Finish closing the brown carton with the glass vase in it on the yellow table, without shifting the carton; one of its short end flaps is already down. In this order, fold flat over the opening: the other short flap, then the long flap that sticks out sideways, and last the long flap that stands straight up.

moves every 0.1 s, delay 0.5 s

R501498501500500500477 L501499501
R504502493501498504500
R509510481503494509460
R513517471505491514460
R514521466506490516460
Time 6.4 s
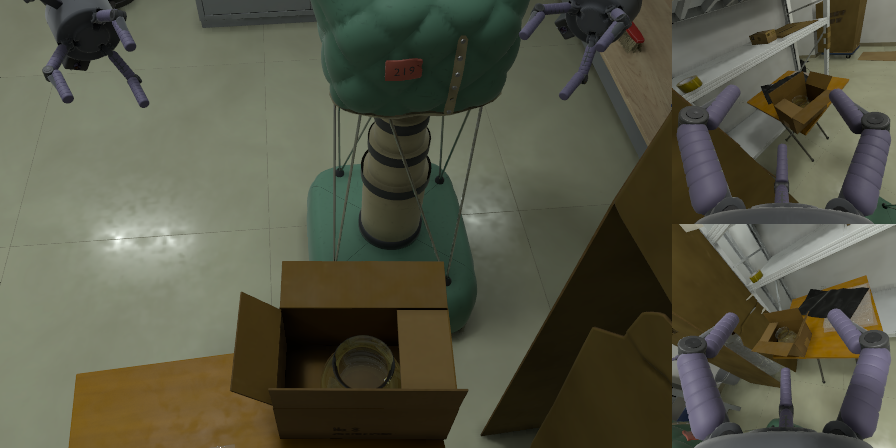C554 R432629399549514414413496450102e430541476 L572629409439511422422478558102e627539476

R514523465506489517468
R514524465506489517468
R515526466506489517500
R514527467506489517470
R514527468506489518500
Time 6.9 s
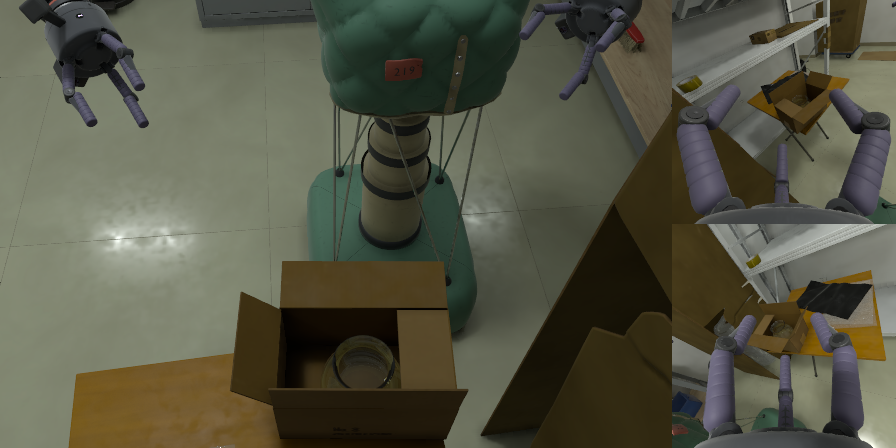C554 R435632393553521418417490445070e430542472 L572629409439511422422478558102e627539476

R513528468506489518500
R514529469506490518500
R514530470506490517500
R515530471506490517500
R515531473506489517500
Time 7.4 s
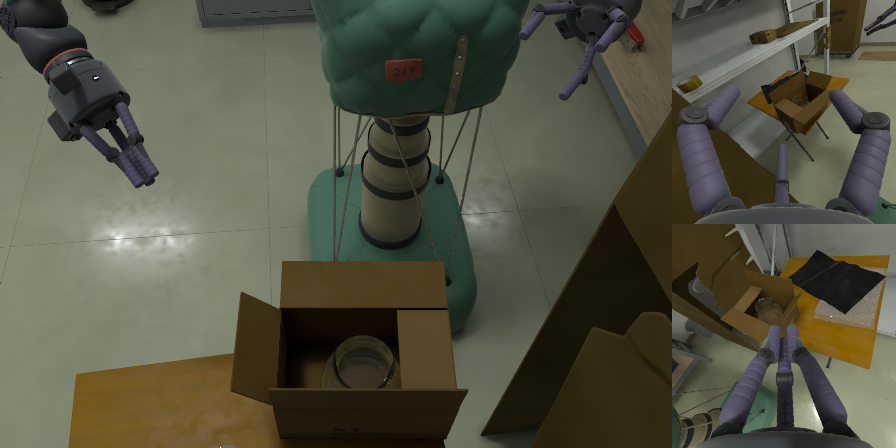C554 R441646375558545432435475428003e431546460 L572629409439511422422478558102e627539476

R515532474506489518500
R515533475506489518500
R517534476506489518500
R518534478506489517500
R519534480506489517500
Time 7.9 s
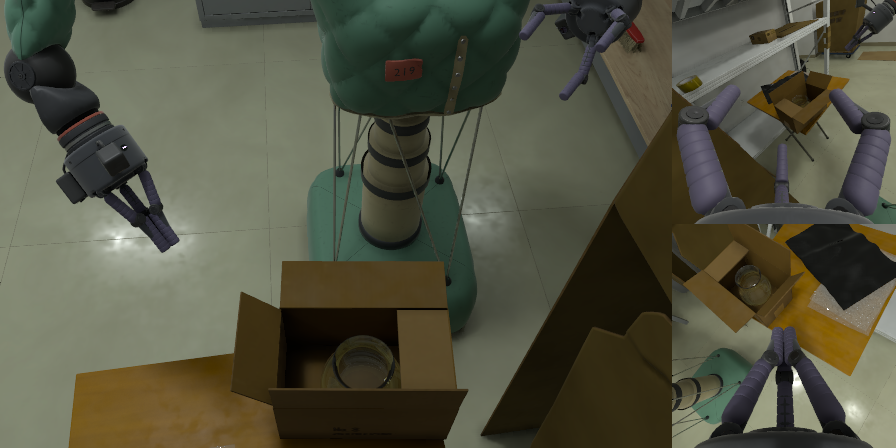C554 R447660360554566448457468415002e434553447 L572629409439511422422478558102e627539476

R520535482505489518500
R519532486505490516500
R518527490504492514500
R512518494503495510500
hold
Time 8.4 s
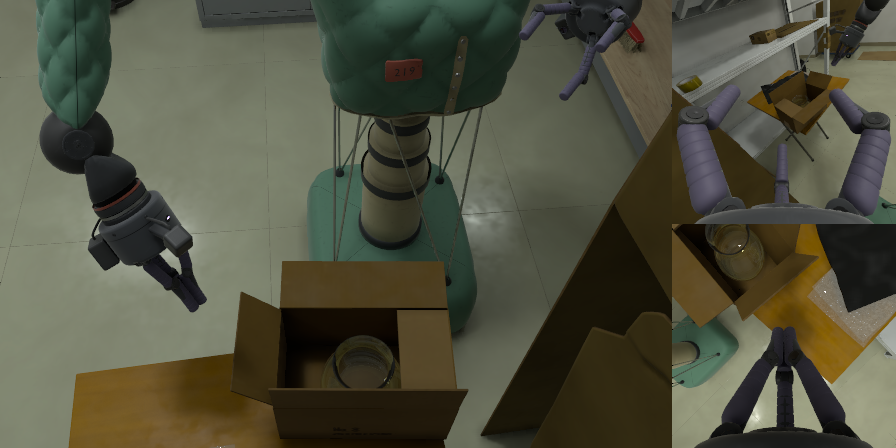C554 R454675349543582463480469407002e441562432 L572629409439511422422478558102e627539477

hold
hold
R501498502
hold
R506495502500499500500
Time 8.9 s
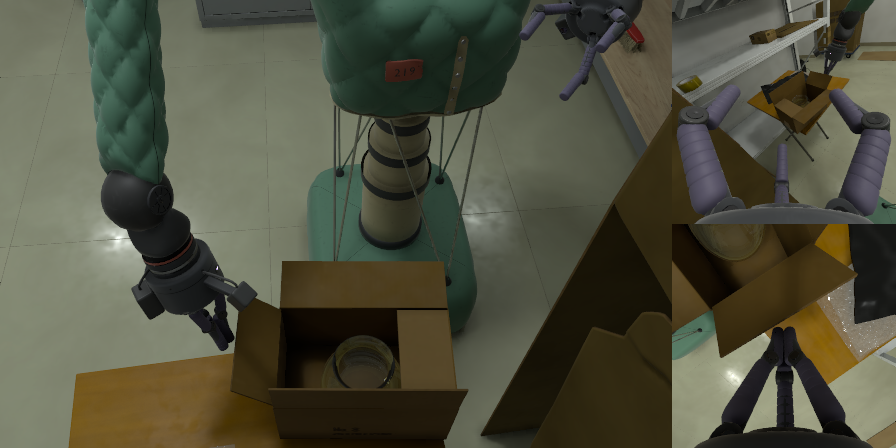C554 R462690343526593475501474403002e450571421 L572629409439511422422478558102e627539477

R513490502
R521485502499498502500
R527482502498495504500
R533483502496492508500
R537485502495489510500
R539491501494486512500
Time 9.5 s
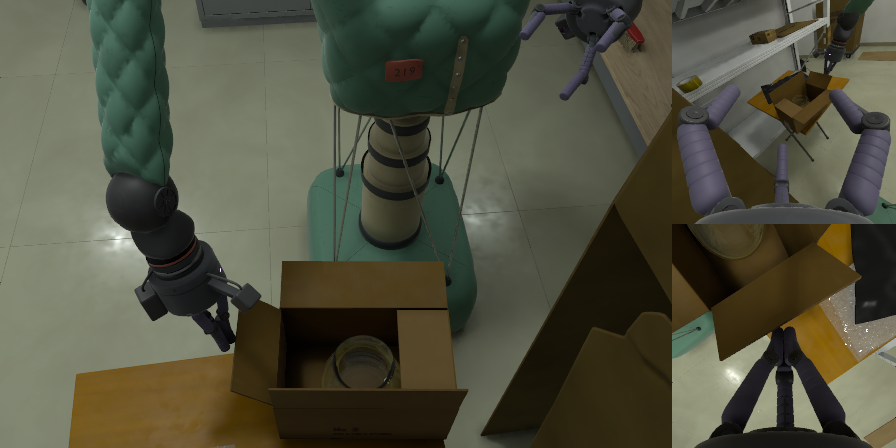C554 R462690343526593475501474403002e450571420 L572629409439511422422478558102e627539477

R540499501494485513500
R537509501494485514500
R533518501493486513500
R524522501494488511500
R516521501495490509500
